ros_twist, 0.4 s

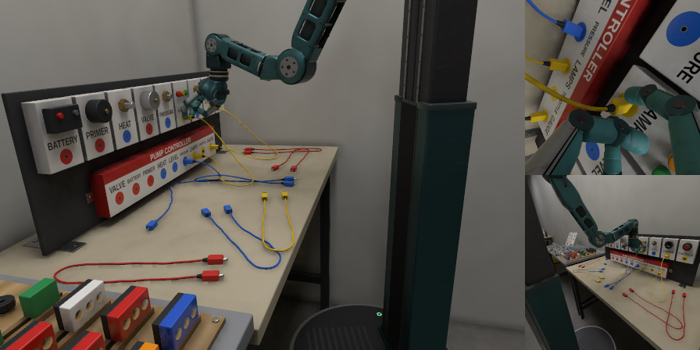R 543 -239 202, 68 -20 -71, 68 -20 71, 34, tips 0 27 114, 21 12 152, -21 12 152. Base. Camera 292 963 372, 3 -95 -30, -100 -1 -5

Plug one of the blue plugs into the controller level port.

twist: {linear: {x: -0.061, y: 0.020, z: 0.006}, angular: {x: 0.00, y: 0.00, z: -0.08}}
gripper: {position: 0.033}
thumb: {thumb_x: 0.000, thumb_y: 0.000, thumb_z: 0.000}
index: {index_x: 0.000, index_y: 0.000, index_z: 0.000}
middle: {middle_x: 0.000, middle_y: 0.000, middle_z: 0.000}
cmd_vel: {linear: {x: 0.000, y: 0.000}, angular: {z: 0.000}}
